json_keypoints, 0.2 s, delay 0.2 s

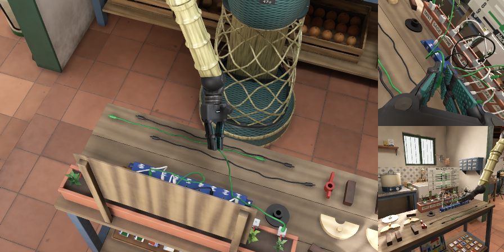R 786 -110 926, 79 18 -59, 43 -85 31, 11. Base. Camera 1556 -59 2308, -51 -10 -85, -18 98 0
{"arm": {"points": [691.4, -131.3, 997.4, 779.1, -96.5, 921.6, 792.3, -122.7, 931.2]}, "base": [0.0, 0.0, 0.000]}

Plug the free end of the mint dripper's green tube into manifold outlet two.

{"arm": {"points": [678.4, -70.4, 977.9, 785.3, -46.0, 927.5, 790.7, -69.7, 933.8]}}
